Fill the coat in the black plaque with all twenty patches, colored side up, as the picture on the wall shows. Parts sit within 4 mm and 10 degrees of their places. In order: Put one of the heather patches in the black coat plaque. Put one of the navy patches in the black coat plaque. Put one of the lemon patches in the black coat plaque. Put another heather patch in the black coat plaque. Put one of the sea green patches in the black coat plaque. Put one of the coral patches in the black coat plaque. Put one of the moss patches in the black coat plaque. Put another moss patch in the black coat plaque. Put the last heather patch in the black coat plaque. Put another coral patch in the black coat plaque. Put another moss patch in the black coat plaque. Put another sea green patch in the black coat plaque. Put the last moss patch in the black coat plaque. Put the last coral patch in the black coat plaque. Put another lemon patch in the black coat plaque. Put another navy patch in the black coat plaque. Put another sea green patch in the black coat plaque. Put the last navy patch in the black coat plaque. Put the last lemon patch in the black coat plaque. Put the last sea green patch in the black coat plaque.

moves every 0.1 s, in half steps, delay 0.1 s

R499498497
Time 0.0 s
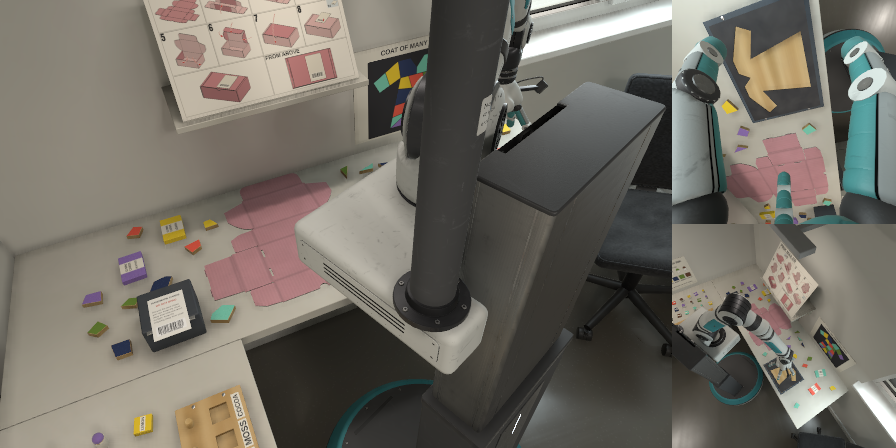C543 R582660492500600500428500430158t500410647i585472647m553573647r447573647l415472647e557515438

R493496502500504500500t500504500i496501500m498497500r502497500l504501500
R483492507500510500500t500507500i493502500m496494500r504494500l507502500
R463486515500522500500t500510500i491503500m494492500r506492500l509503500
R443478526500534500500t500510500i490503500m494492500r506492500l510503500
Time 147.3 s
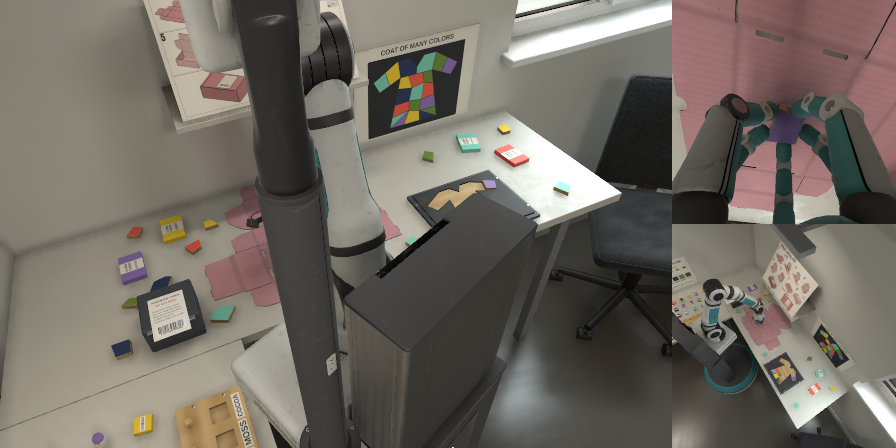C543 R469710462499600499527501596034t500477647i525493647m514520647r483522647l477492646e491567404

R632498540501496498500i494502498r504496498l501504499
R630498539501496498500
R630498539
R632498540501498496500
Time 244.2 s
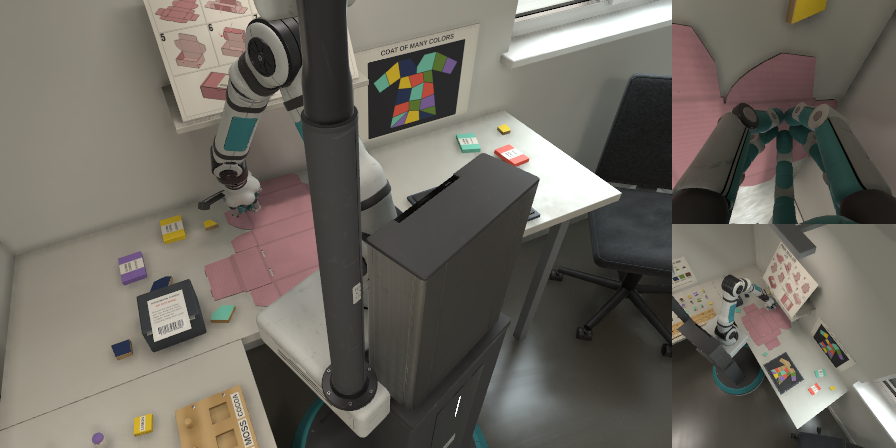C543 R419708496492588546534459585012t500486647i513496647m508511647r492512647l486496647e475574427

R393498493511504512500
R414500493510502509500
R442506496506502506500
R467514498503502505500
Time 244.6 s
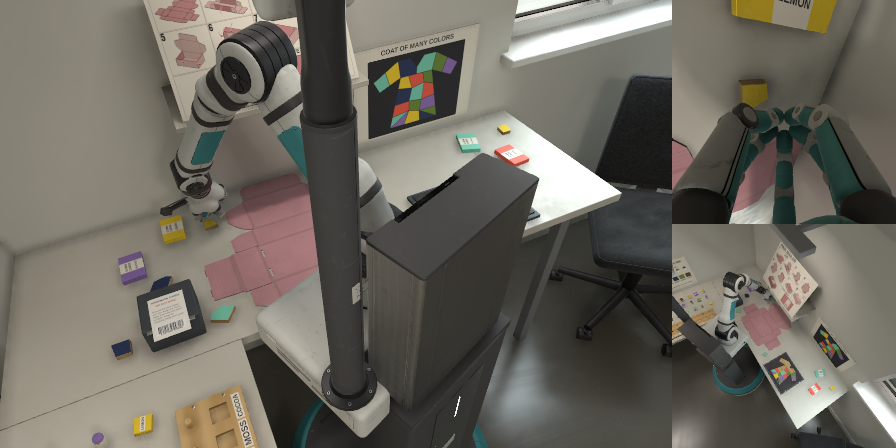C543 R399709494488584552539456581012t500486647i513496647m508511647r492512647l486496647e464579427

R485510499
R497502501501500503500
hold
R504498499
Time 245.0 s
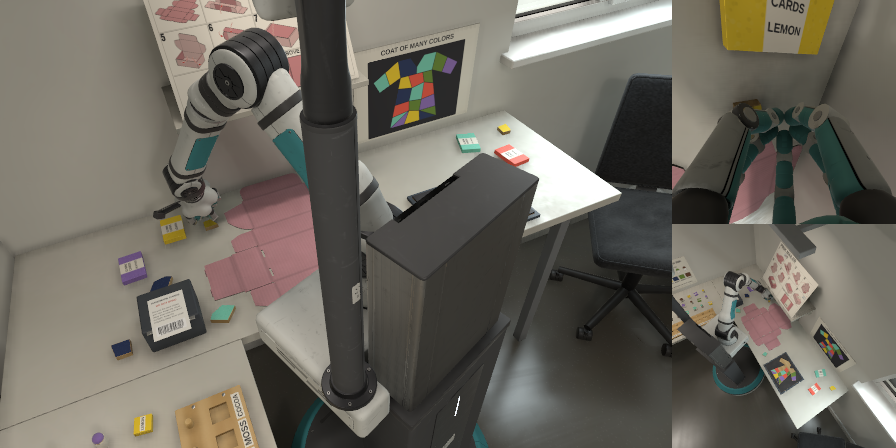C543 R397711494487584553541456580012t500486647i513496647m508511647r492512647l486496647e463581427

hold
R499498502t500502500i498500500m499499500r501498500l502501500
R481490506502504501500t500504499i496501498m497496498r502496498l505501498
R459482510504510499500t500501500i499500500m499499500r501498500l502500500
R424486515508516501500i499500500l501500500
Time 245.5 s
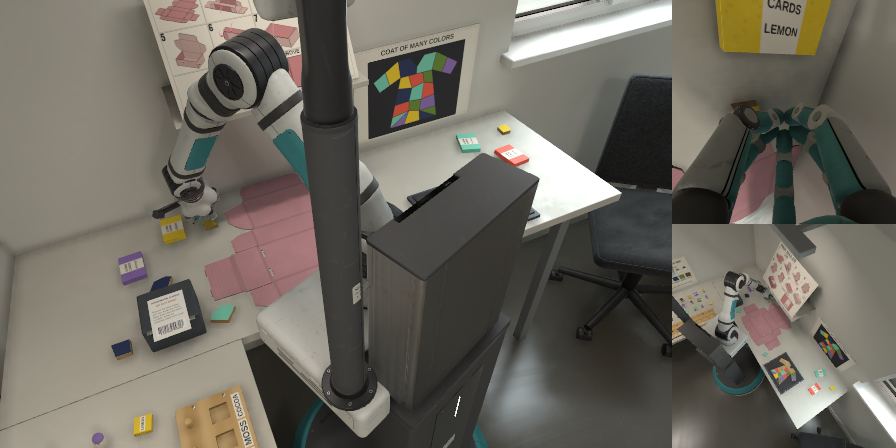C543 R394710495488583554542455579008t500488647i512496646m507510647r493510646l488496647e460582427

R401496520510522501500
R416510519510520503500
R445516514508512502500
R477510507
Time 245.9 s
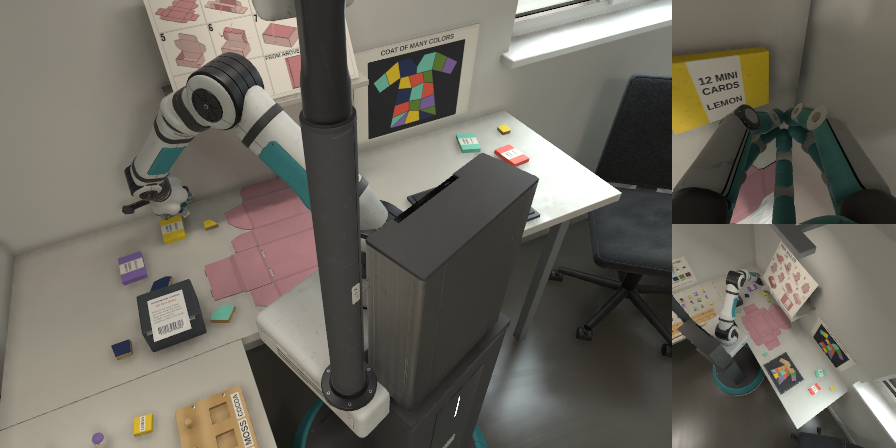C543 R376710499495580560553451569009t500487647i512496647m508510647r493510647l488496647e448594428

hold
hold
hold
hold
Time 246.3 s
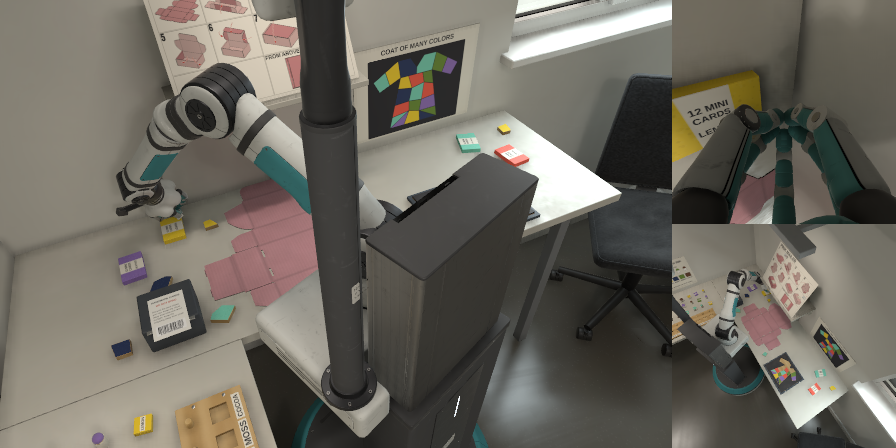C543 R374711500495579561553450568009t500487647i512496647m508510647r493510647l488496647e447595429

hold
R504496501
hold
R504498501
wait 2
R516488497500498500500t500499500i501500500m501501500r499501500l499500500
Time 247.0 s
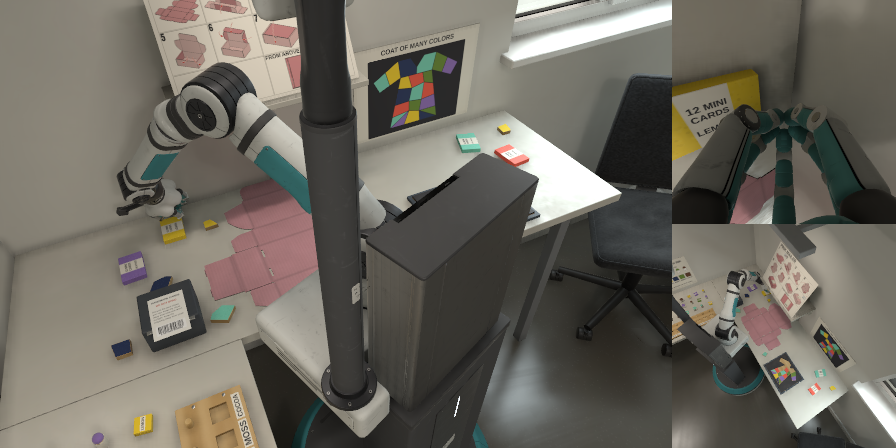C543 R374711500495579561553450568009t500487647i512496647m508510647r493510647l488496647e447595429

R532478493498496499500
R554482488494490500500l499500499
R575492482492484499500
R584496481490482499500
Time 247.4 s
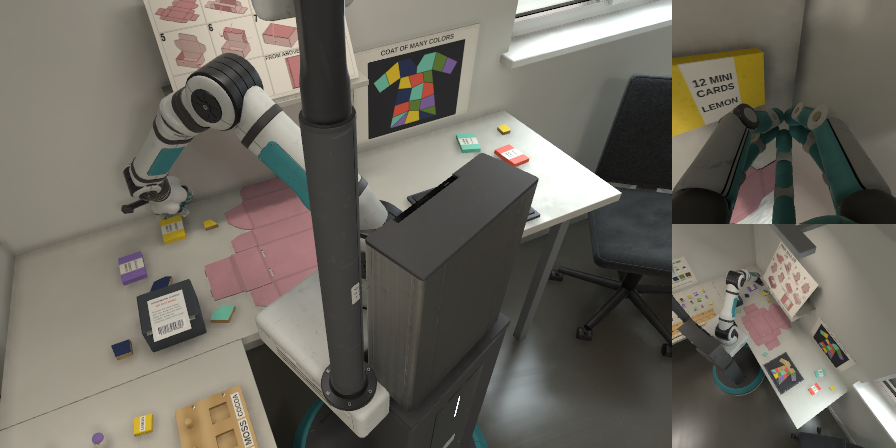C543 R383708498492581559549452572011t500486647i513496647m508511647r492511647l487496647e455586427

R580500482492484499500
R559508488494488498500
R537516491496494499500
R516512495
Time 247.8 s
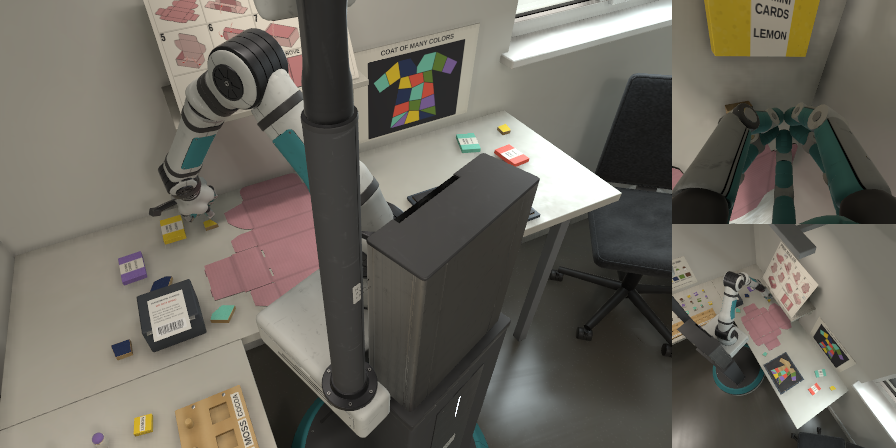C543 R397710495487583554541455580012t500486647i513496647m508511647r492511647l487496646e463580427

hold
hold
R504498501
hold
hold
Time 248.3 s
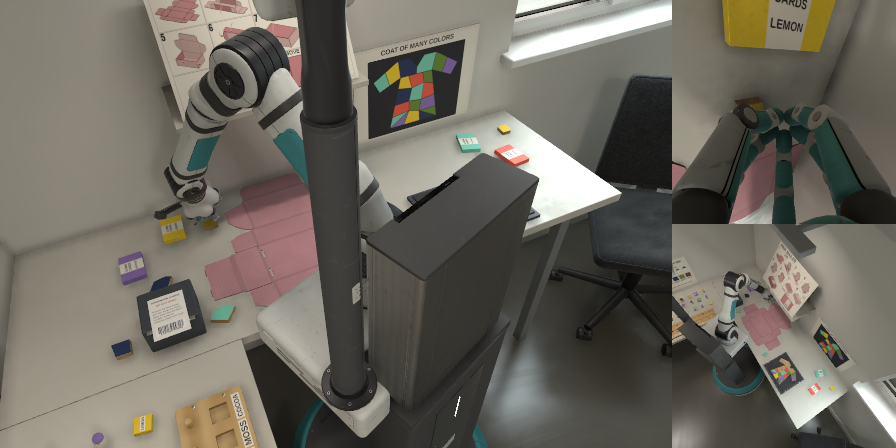C543 R398711494487584553541456580012t500486647i513496647m508511647r492511647l487496646e463580427

R499504508
R496510518
R499518516
R499520508
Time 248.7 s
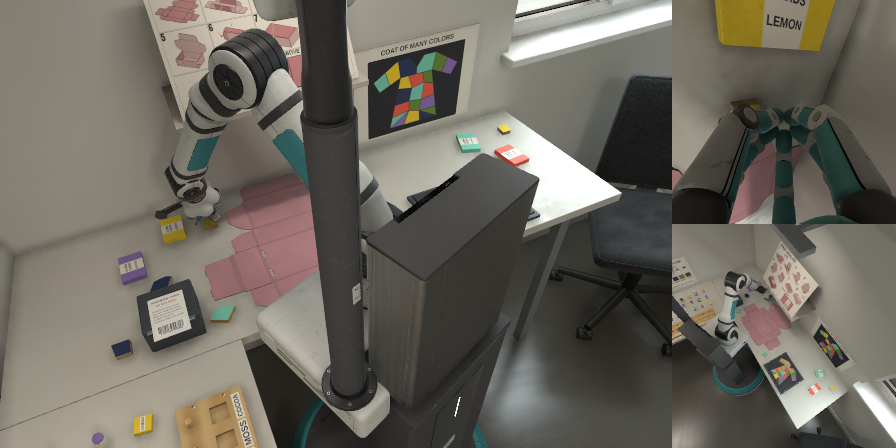C543 R397713497487584553541456580012t500486647i513496647m508511647r492511647l487496646e461582429

R502518501
R503510499500498500500
R504504495
R505500491
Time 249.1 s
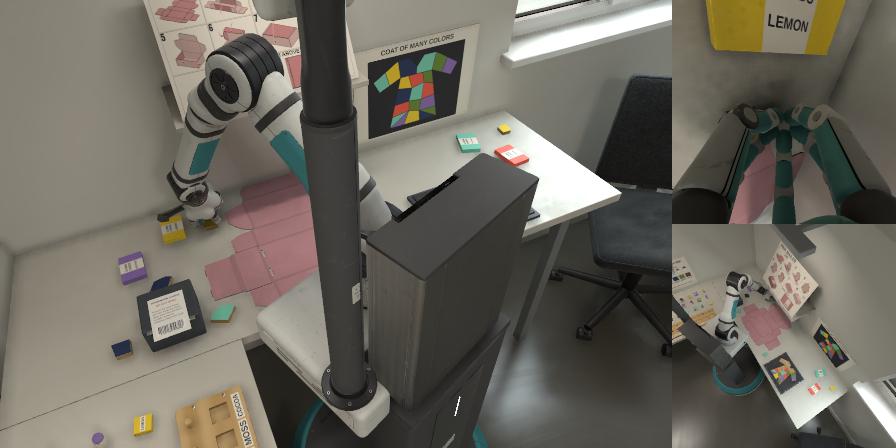C543 R397716497487584553540456580012t500486647i513496647m508511647r492511647l487496646e460584430

R506498481
R509498473
R512498464
R514498456
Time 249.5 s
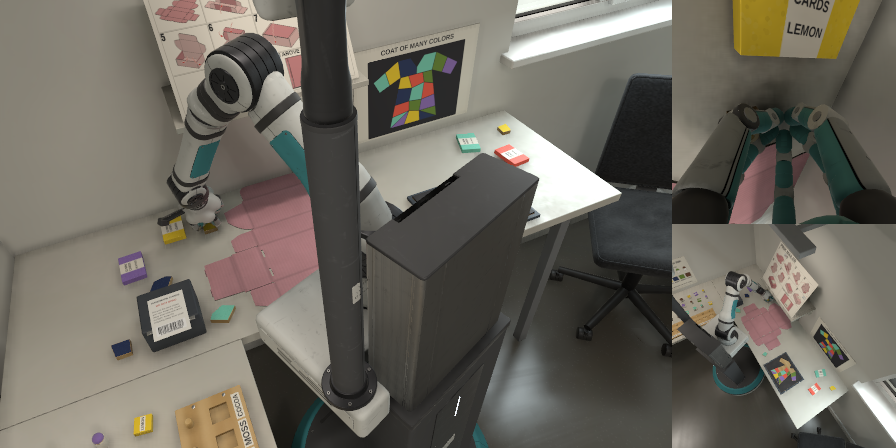C543 R398716493487584553540456580012t500486647i513496647m508511647r492511647l487496646e460582428

R514498452
R513498454
R515498454
R514498456
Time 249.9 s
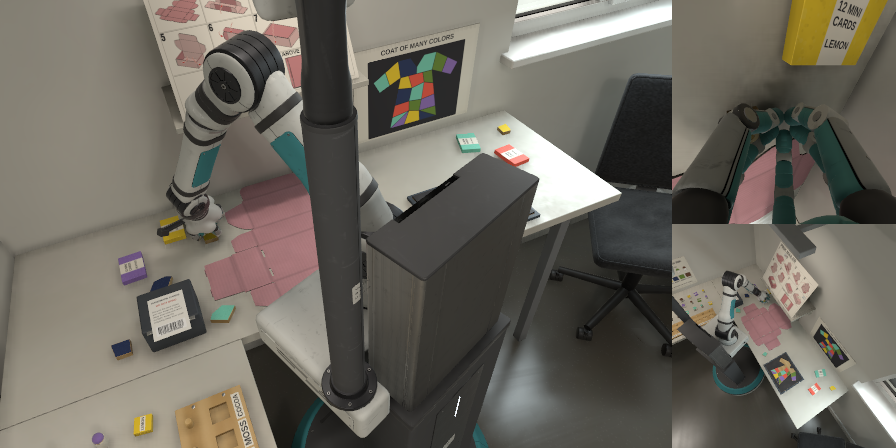C543 R401716482487584553540456580012t500486647i513496647m508511647r492511647l487496646e462580423

R513498454
R515500454
R513500460
R510498470
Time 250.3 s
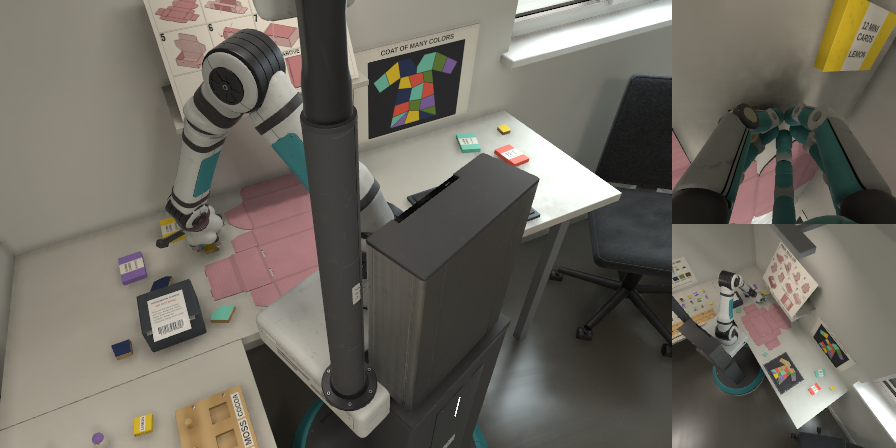C543 R403716473487584553540456580012t500487647i513496647m508511647r492511647l487496646e463578418

R506498481
R506498489
R503492499
R500482506
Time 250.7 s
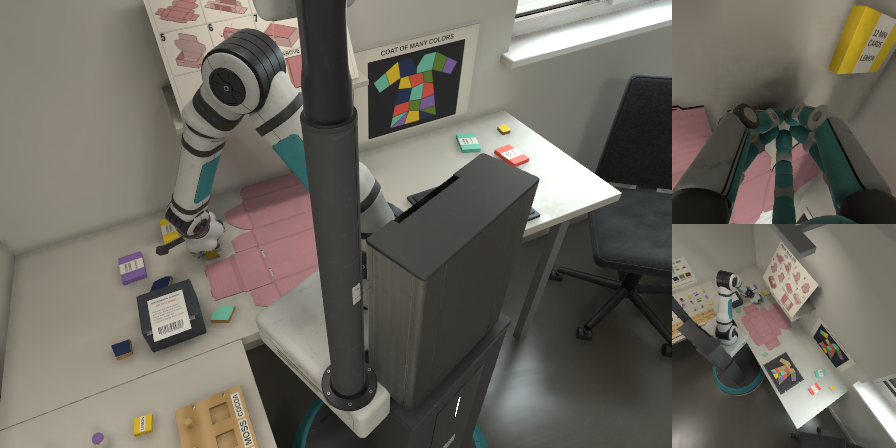C543 R404716469487584553540456580012t500486647i513496647m508511647r492511647l487496646e463577417

R500468506
R501460503
R504470501
hold
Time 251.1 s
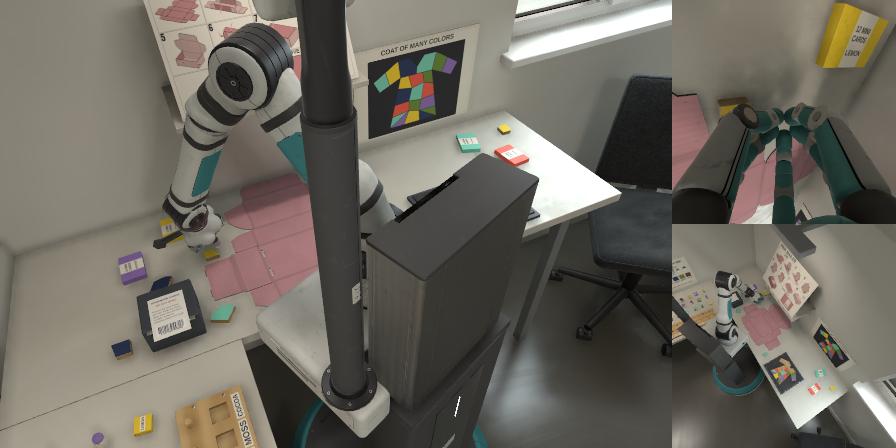C543 R404710470487584553540456580012t500486647i513496647m508511647r492511647l487496646e468574415

hold
hold
R503494497494498498500t500499500i501500500m500501500r499501500
R504492493489496496500t500495500i504498500m502504500r497504500l496498501
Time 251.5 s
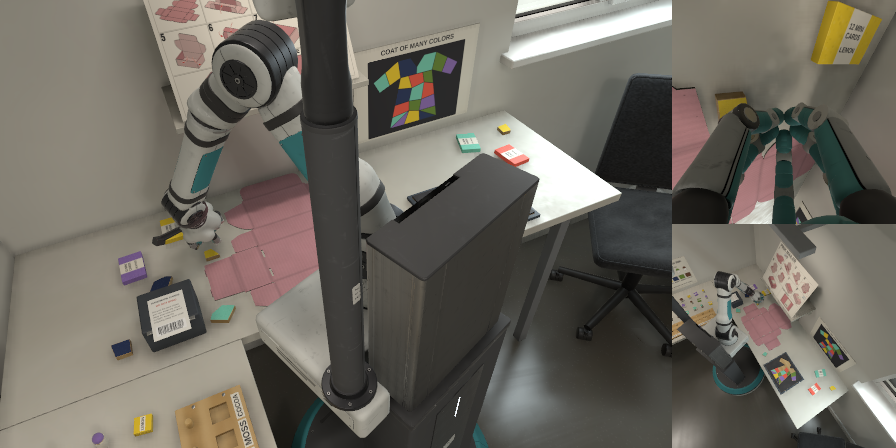C543 R404709470487584552540456581012t500486647i513496647m508511647r492511647l487496646e468574415

R506492489482494492500t500492500i508497500m504506500r495506500l492497501
R505494485475492488500t500489500i510497500m506508500r494508500l490496501
R504496480470490488500t500489500i511496500m507509500r493509500l489496500
R506498481468488488500t500492500i509497500m506508500r495508500l491497500
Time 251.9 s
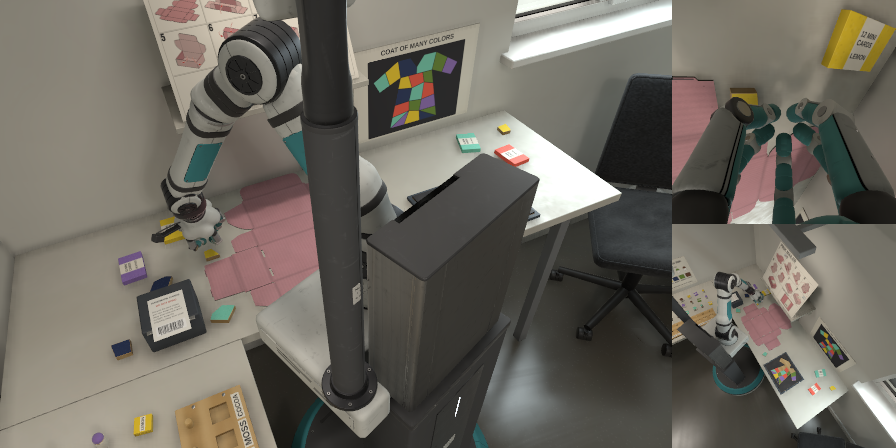C543 R405708467491592538533466588028t500477647i521493647m512517647r487517647l479493647e471573417

R506498481466486487500t500495500
R506498481464486488500
R507498479463486490500
R506504481469488492500
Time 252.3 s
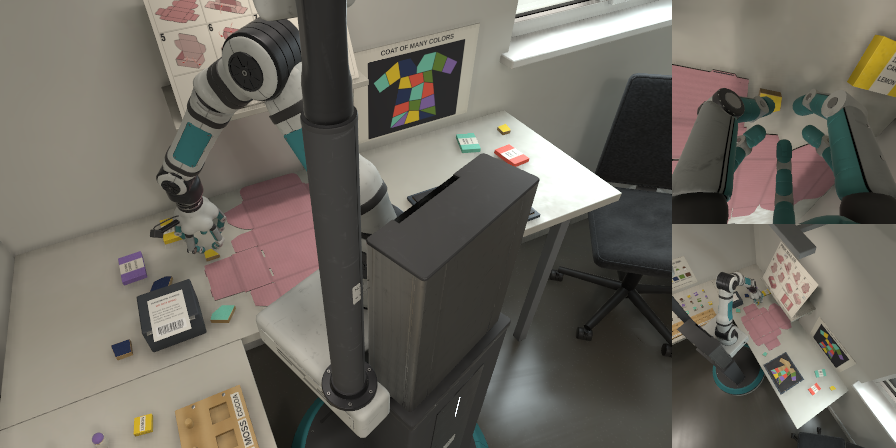C543 R406709462497599514522487597042t500471647i528491647m517524647r483524647l472491647e471574420

R502516486478492495500
R502518492488496498500
hold
hold
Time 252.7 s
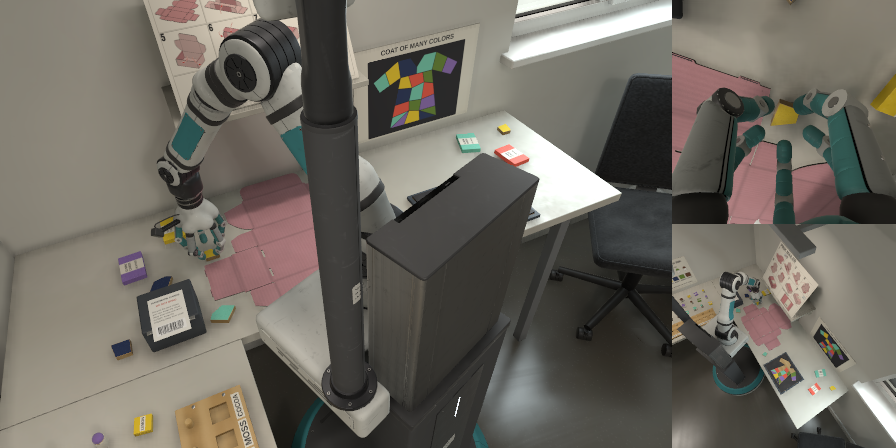C543 R406711459500600500516500599043t500470647i528491647m517524647r483524647l472491647e468576423

hold
R504510501
R505522504
R505524504
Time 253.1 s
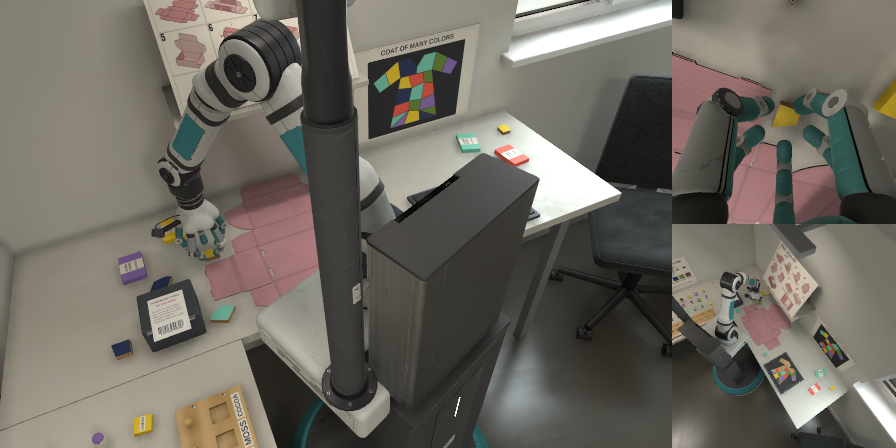C543 R406713459500600500516500599043t500470647i528491647m517524647r483524647l472491647e467577424

R503520503500498500500
R502516501
R502510501500500500500
hold
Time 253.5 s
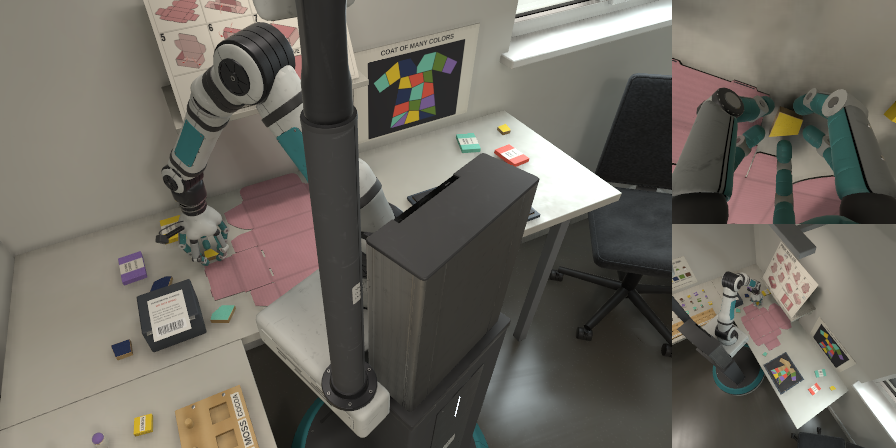C543 R407717460500600500516500599043t500471647i528491647m517524647r483524647l472491647e465578425

hold
hold
Rt500504500i497501500m498497500r502496500l503501500
Rt500505500i495502500m497495500r503495500l505502500
Rt500506500m497495500
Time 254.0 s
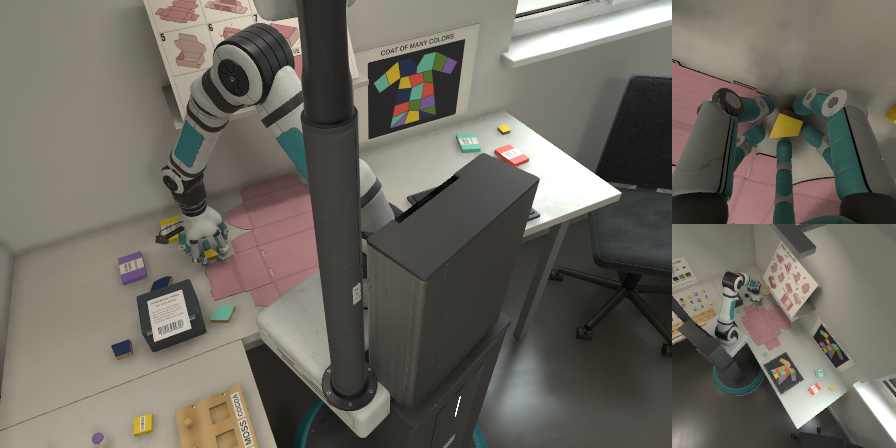C543 R407717459500600499516500599038t500473647i526491647m516522647r484522647l473491647e465578426

Rt500506500i495502500m496495500r504495500l505502500
R504504501t500506500i495502500m496495500r504495500l505502500
Rt500506500i495502500m496495500r504495500l505502500
R504504501t500502499i495502500m499499499r502497499l500500499
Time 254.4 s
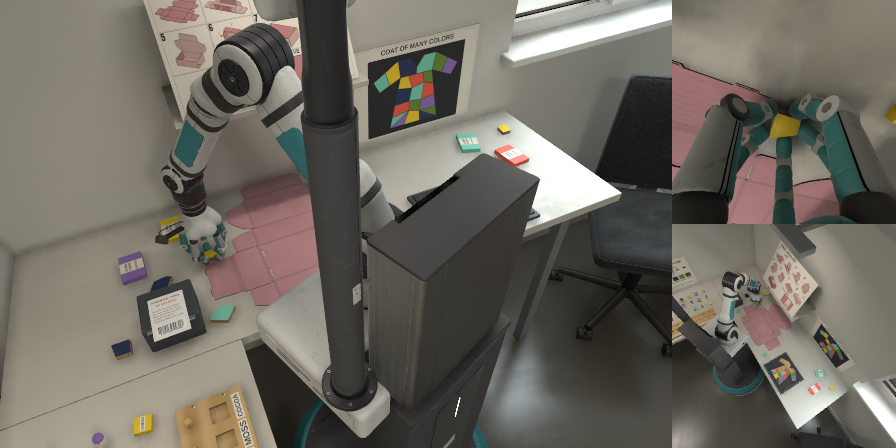C543 R406717459500600499516501599029t500477648i521493647m514518648r488517648l478493648e465578426

Rt500503499i498500499m498497498l503501499
Rt500506497i495502497m494493496r504494496l507502497
hold
R504498501l507503497
R504488501
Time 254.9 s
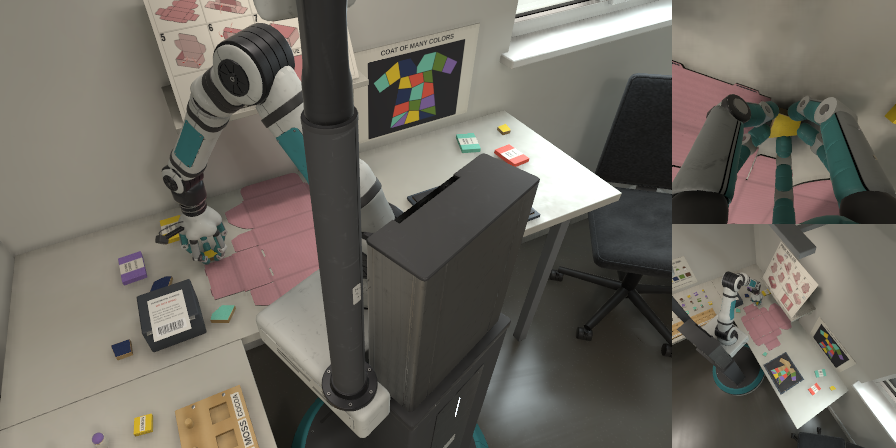C543 R406717459500600499516501599027t500478647i520494647m513518648r488516647l479492647e465578426

R504472501
R503456499
R503460499i495501497l505504497
R502480501
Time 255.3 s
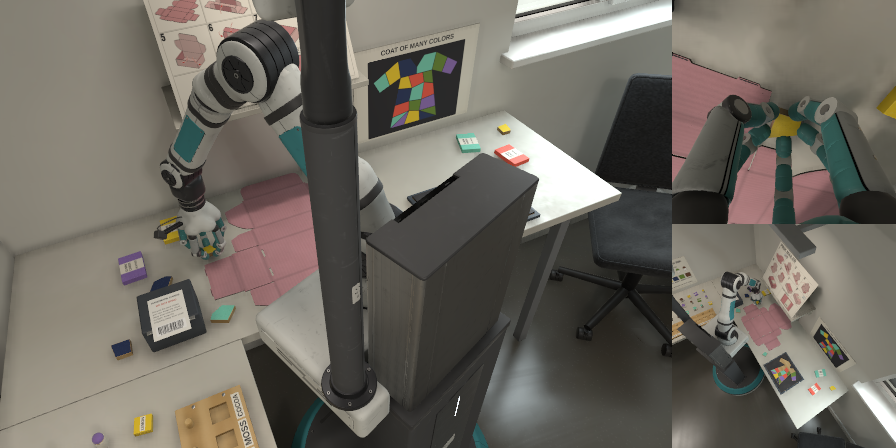C543 R407711460500600500516500599027t500478647i520494647m513518648r488516647l479492647e469575423

R502494501
hold
hold
R516498503t500504498i495501498m495493496r504495497l505505498
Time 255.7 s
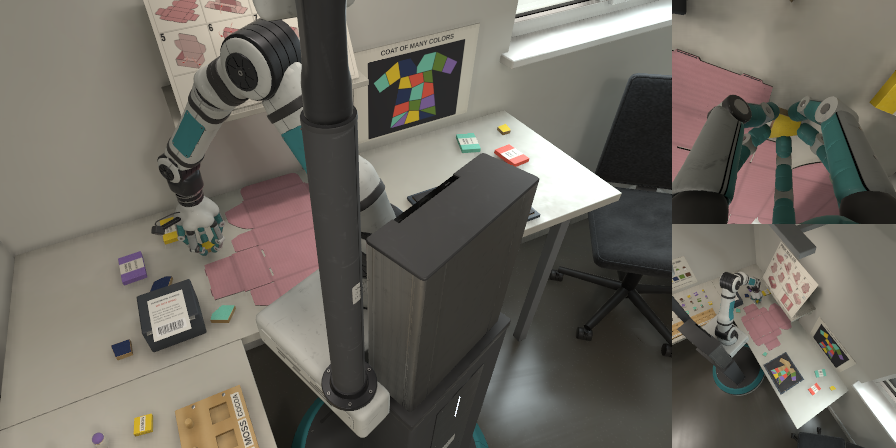C543 R407710460500600500516500599027t500478647i520494646m513518648r488516647l479492647e469575423

R531498508
R555498512500502500500
R579498517
R603500525500502500500
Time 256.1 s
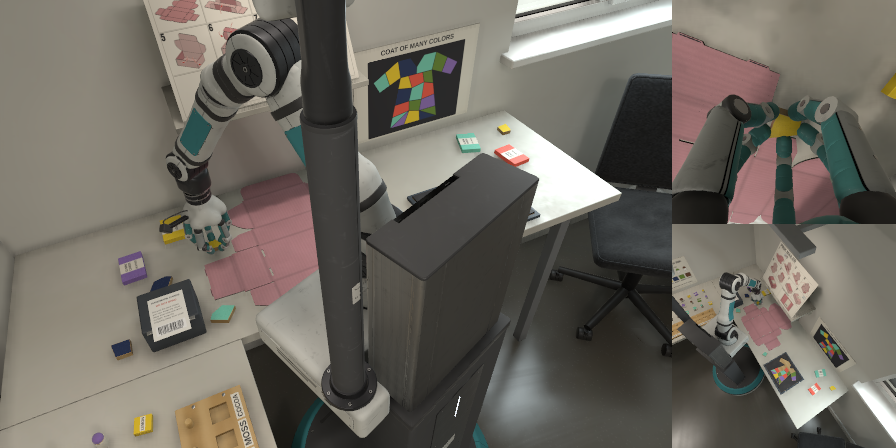C543 R415710461500600500517500599027t500478647i520493646m514518648r488517647l479493647e475572423

R619500528500504500500
R627498529
R629498529501504498500
R629498529501504498500
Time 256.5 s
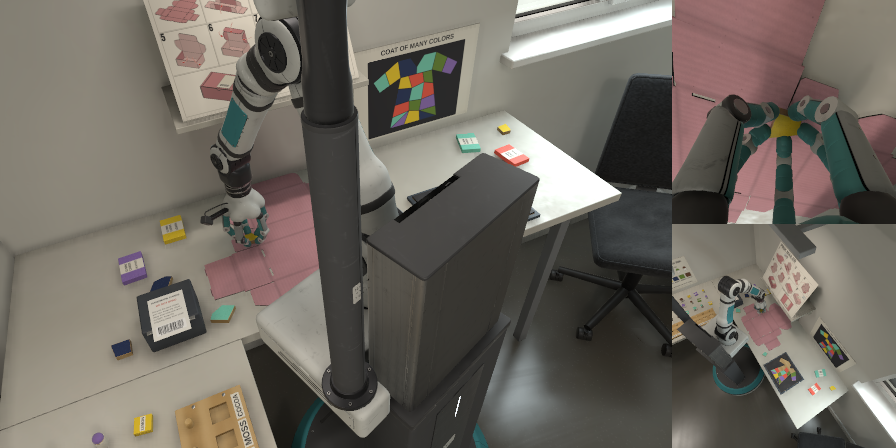C543 R440710468499600500519500598027t500478647i520493646m514518648r488517647l479493647e488568423

R629498529
R629498529501502498500
R629500531501504498500
R629500531501504498500
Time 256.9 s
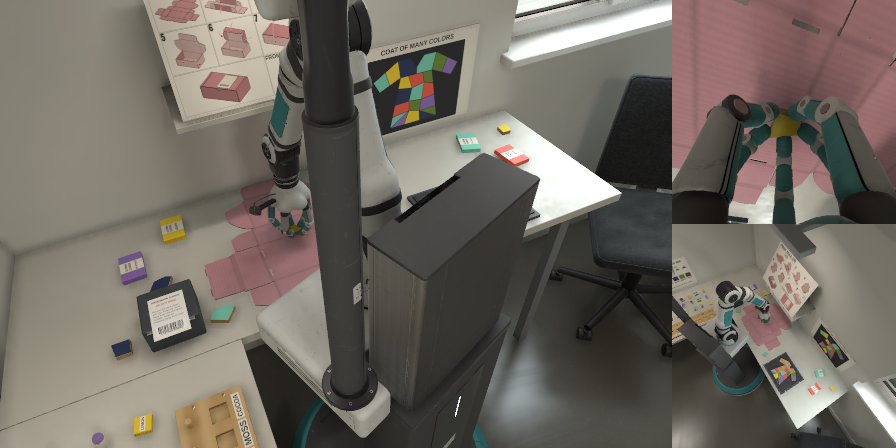C543 R468710474499600500521501598027t500478647i520493646m514518648r488517647l479493647e499565421

R629498531501504498500
R629498531
R629500529501502498500
R629500529501504498500
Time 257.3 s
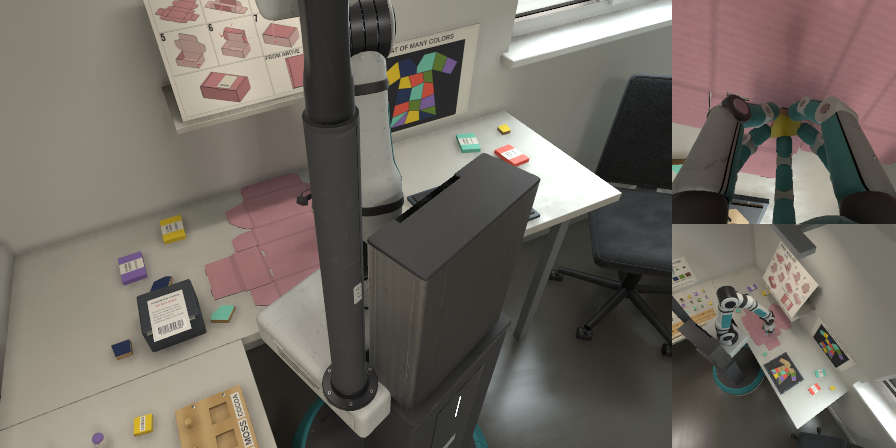C543 R495710481499600500524501597027t500478647i520493646m514518648r488517647l479493647e507565422

R631498532
R630498534501504496500t500503499i495503498
R629500531
R629500531501504498500
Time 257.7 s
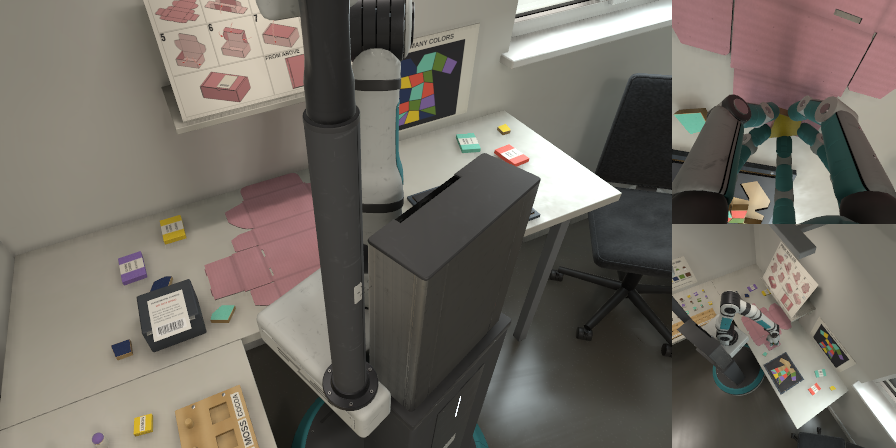C543 R523710487499600500526500596027t500478647i520494646m514518648r488517647l479493647e515566427

R629500531
R628498533499502497500
R624498532499504497500
R609500527
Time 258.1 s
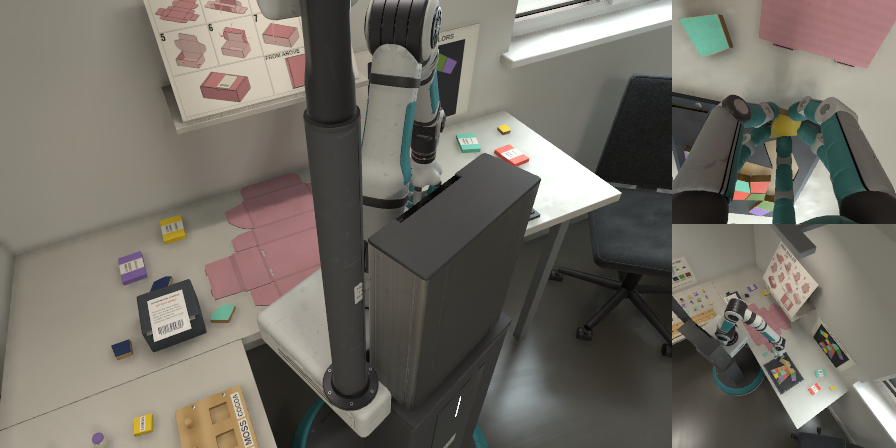C543 R550710494499600500528501596027t500478647i520494647m514518648r488517647l479493647e526570434

R587500522501502498500
R560502515
R535506509
R513512504
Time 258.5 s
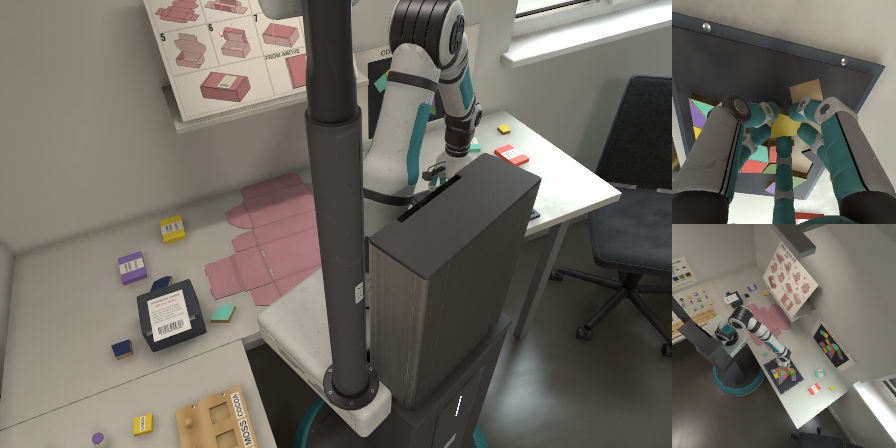C543 R567710498499600500530501595027t500478647i520494647m514518648r488517647l479493647e532574438

R504514501
R500510500
R498506499t500503499i496502498m496494497r503496498l504504498
Rt500501499i499501499m499498499r501499499l501501499
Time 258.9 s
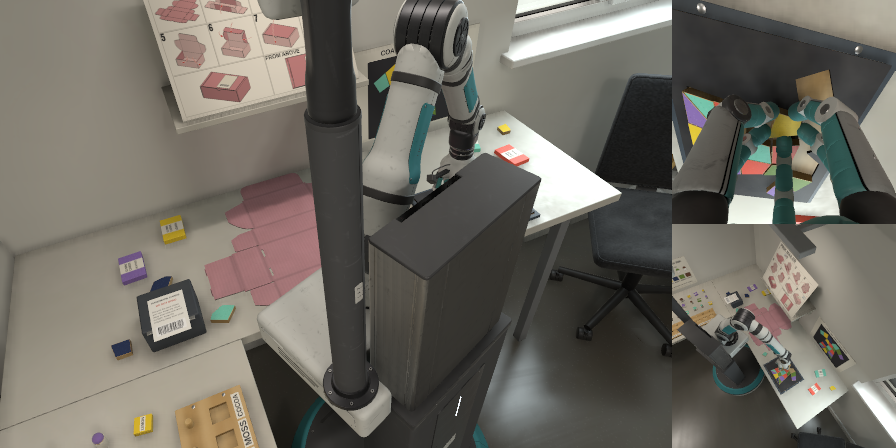C543 R568713498500600500530500595027t500478647i520494647m514518648r488517647l479493647e533575440

Rt500499500i501500500m500501500r500501500l499500500
hold
Rt500499500i501500500m500501500r499501500l499500500
Rt500499500m501501500l499500500
Rt500496500i503499500m502502500r498502500l497499500
